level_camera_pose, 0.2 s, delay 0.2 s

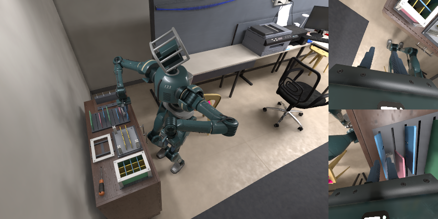R -339 1089 1041, -1 100 0, -93 -1 -38, 18. L 28 897 558, 0 100 0, -67 0 75, 44. Base. Camera 1975, 0 72 69, 100 1 0
R415772510499600500407499462018 L507724389500600500433500575044 B500500500

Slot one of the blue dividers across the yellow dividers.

R414777510499600500407499462018
